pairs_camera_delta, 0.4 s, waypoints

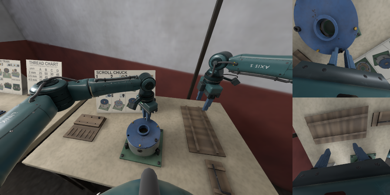R 283 26 502, 0 80 60, -6 60 -80, 71. L 1 103 525, 0 80 60, -58 -49 65, 20. Base. Camera 523, 0 -80 -60

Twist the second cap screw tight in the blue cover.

R: position x=+0 y=+0 z=+0 rotation rx=+0.1 ry=+0.0 rz=+0.0 | L: position x=+0 y=+0 z=+0 rotation rx=+0.0 ry=-37.9 rz=-28.4 | base forward=+0 left=+0 turn_left=+0.0
